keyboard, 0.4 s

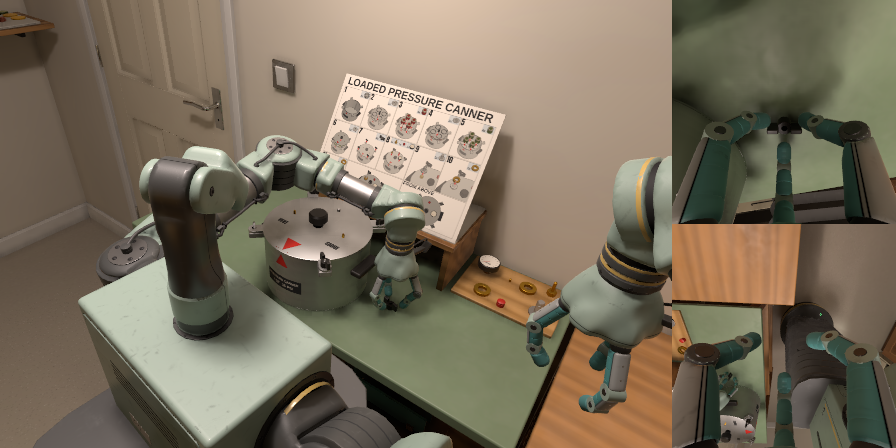R 301 444 349, 0 100 0, -90 0 -44, 59, tips 0 -38 146, 32 19 146, -32 19 146. L 157 745 774, 0 100 0, 92 0 -39, 38, tips 0 27 146, 23 -13 147, -23 -13 146. Base. Camera 771, 2 57 82, 100 -4 0

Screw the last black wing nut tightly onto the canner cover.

L> f5 x14 thumb 0 -5 0 index -6 3 0 middle 5 2 0
